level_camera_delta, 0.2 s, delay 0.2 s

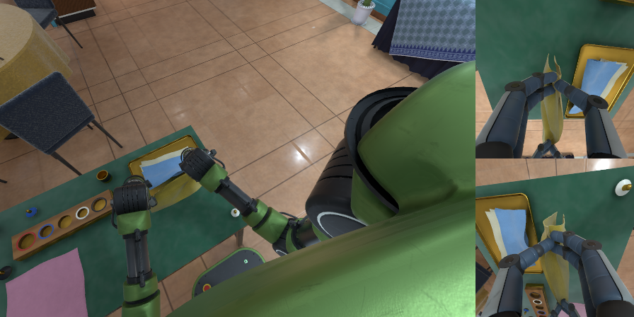R -158 741 358, -4 100 8, 53 9 -85, 0, tips 0 -10 142, 12 2 144, -12 0 145. L -320 740 255, -5 100 7, -53 -8 84, 0, tips 0 8 143, 12 -5 144, -12 -5 145. Base. Head -32 60. Camera 902, 0 87 50, 100 0 0

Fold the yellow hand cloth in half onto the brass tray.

R497500499500500500500t500515492i500487493m500485492 L497501499500500500500t500482491i500513494m500516492 B500478500 E501500
